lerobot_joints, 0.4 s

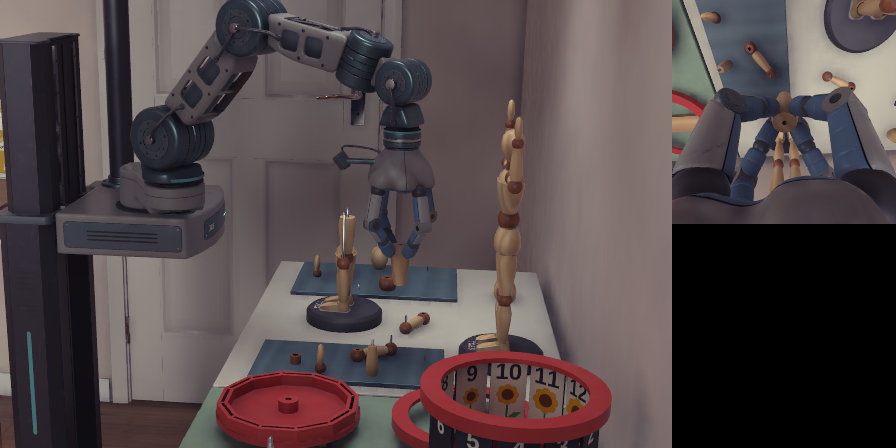R joints 62 -38 33 78 0 68 -64, 556 -331 185, 1 -1 -100, 76 65 0, 24, tips 0 -20 157, 21 0 157, 0 23 157, -22 0 157. Torso joints 587. Base. Camera 620 -1902 631, -10 96 -25, 99 11 1
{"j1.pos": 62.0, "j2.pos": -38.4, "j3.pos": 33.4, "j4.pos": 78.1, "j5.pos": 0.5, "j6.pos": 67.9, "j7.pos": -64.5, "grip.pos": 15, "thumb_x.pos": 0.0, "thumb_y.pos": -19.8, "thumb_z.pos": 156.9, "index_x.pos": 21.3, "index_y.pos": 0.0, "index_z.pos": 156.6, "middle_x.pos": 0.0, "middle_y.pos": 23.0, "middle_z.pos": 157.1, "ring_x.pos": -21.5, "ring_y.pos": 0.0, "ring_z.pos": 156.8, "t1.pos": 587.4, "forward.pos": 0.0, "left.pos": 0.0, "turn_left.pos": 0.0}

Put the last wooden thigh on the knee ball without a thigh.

{"j1.pos": 64.6, "j2.pos": -46.2, "j3.pos": 16.1, "j4.pos": 92.2, "j5.pos": 0.1, "j6.pos": 71.6, "j7.pos": -59.1, "grip.pos": 6, "thumb_x.pos": 0.0, "thumb_y.pos": -13.6, "thumb_z.pos": 154.3, "index_x.pos": 10.8, "index_y.pos": 0.0, "index_z.pos": 152.1, "middle_x.pos": 0.0, "middle_y.pos": 11.2, "middle_z.pos": 152.2, "ring_x.pos": -10.9, "ring_y.pos": 0.0, "ring_z.pos": 152.3, "t1.pos": 587.4, "forward.pos": 0.0, "left.pos": 0.0, "turn_left.pos": 0.0}
